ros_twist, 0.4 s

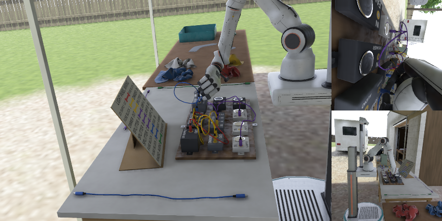R 541 -9 79, 76 36 -54, -43 90 0, 0, tips 25 53 154, 26 80 156, 9 62 91, -14 59 81, -31 58 74. Base. Camera 318 1668 687, 21 -91 -36, -98 -18 -11

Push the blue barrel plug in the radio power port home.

twist: {linear: {x: 0.003, y: -0.003, z: -0.012}, angular: {x: 0.00, y: 0.00, z: 0.00}}
gripper: {position: 0.000}
thumb: {thumb_x: 0.000, thumb_y: 0.000, thumb_z: 0.000}
index: {index_x: 0.000, index_y: 0.000, index_z: 0.000}
middle: {middle_x: 0.000, middle_y: 0.004, middle_z: -0.002}
ring: {ring_x: -0.002, ring_y: 0.005, ring_z: -0.006}
little: {little_x: 0.000, little_y: 0.000, little_z: 0.000}
cmd_vel: {linear: {x: 0.000, y: 0.000}, angular: {z: 0.000}}
